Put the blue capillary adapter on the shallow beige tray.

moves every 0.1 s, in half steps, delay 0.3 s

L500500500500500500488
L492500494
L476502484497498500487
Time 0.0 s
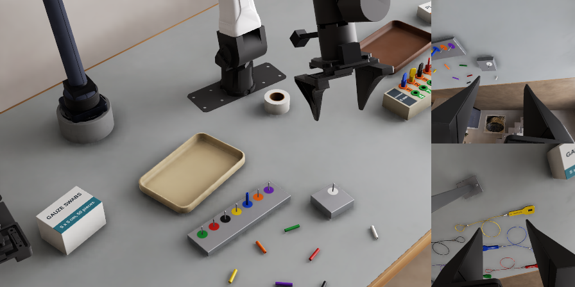C541 R413684407500600501583500556075 L544685481516590459598492520075

L452506469490498499500
L428510453484496498489
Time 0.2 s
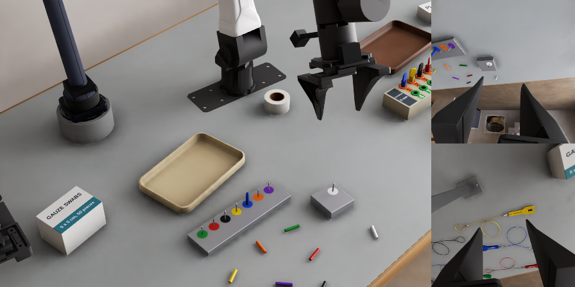C541 R413684407500600501583500556075 L544685481516590459598492520063

L410514446480494500500
L401520445477492500488
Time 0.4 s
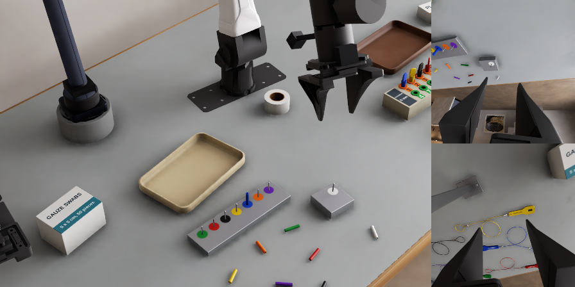C541 R413684407500600501583500556075 L542685480516589458597492521051

L397526450476494501500
L399532457476494501500
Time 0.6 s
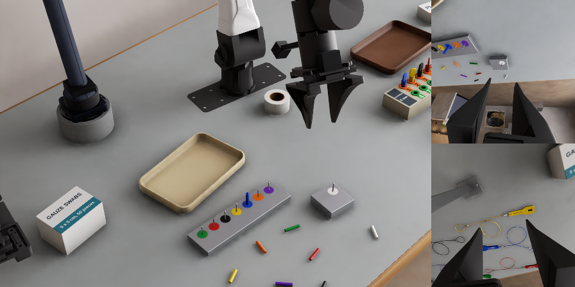C541 R413684407500600501583500556075 L534686475517587454597493522040

L408532464479494501500
L418532474483496500500
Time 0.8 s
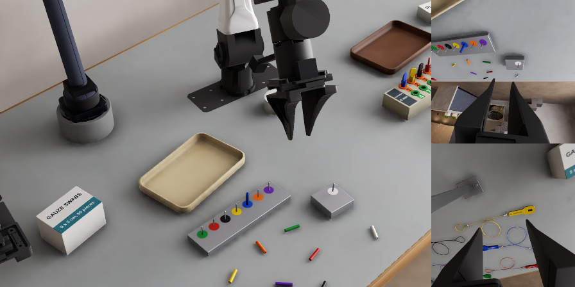C541 R413684407500600501583500556075 L525688469518583447597495525028

L436524484487496501500
L455518491492498500497
